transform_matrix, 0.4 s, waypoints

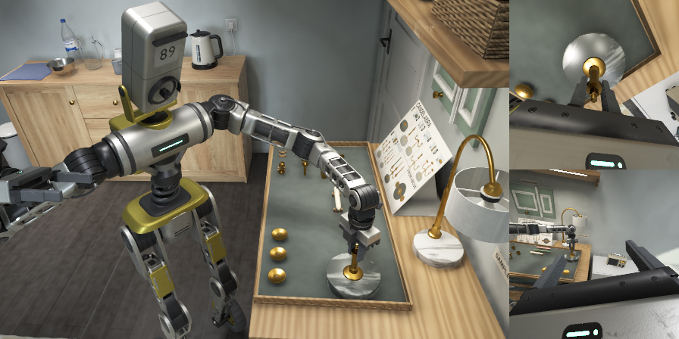R 260 -298 521, 69 72 -7, 69 -63 36, 110. L 570 283 131, 0 0 -100, 99 -17 0, 25. Base. Camera 991 -391 983, -64 50 -58, 64 76 -6
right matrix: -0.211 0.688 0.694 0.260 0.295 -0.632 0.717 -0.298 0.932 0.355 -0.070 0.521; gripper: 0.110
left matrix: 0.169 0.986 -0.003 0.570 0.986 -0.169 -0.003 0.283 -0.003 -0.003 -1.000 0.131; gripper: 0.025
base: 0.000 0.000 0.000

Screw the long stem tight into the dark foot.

right matrix: -0.211 0.689 0.694 0.260 0.295 -0.632 0.717 -0.298 0.932 0.355 -0.070 0.521
left matrix: 0.871 0.491 0.004 0.570 0.491 -0.871 -0.004 0.283 0.001 0.005 -1.000 0.132; gripper: 0.036
